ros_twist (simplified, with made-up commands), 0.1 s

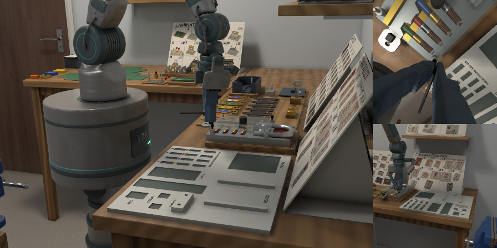R 418 -90 87, -3 -2 -100, 45 -89 0, 4. Base. Camera 748 -1232 423, -32 90 -29, 95 32 -3

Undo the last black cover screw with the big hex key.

twist: {linear: {x: 0.003, y: 0.005, z: -0.033}, angular: {x: 0.00, y: 0.00, z: 0.00}}
gripper: {position: 0.000}
cmd_vel: {linear: {x: 0.000, y: 0.000}, angular: {z: 0.00}}
